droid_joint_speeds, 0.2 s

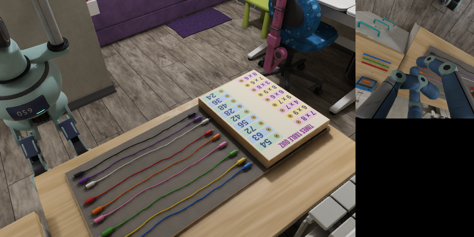R joints 11 1 108 2 60 -101, 388 -71 308, 0 0 -100, 0 100 0, 19, tips 0 28 102, 10 6 147, -10 6 147. Torso joints 204. Base. Camera 1064 157 780, -62 31 -72, 50 86 -7

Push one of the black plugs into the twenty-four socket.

[0.00, -0.01, 0.01, 0.00, 0.00, 0.00, 0.87, 0.000, -0.001, -0.008, 0.000, 0.000, 0.000, 0.000, 0.000, 0.000, 0.000, 0.006, 0.031, 0.00]
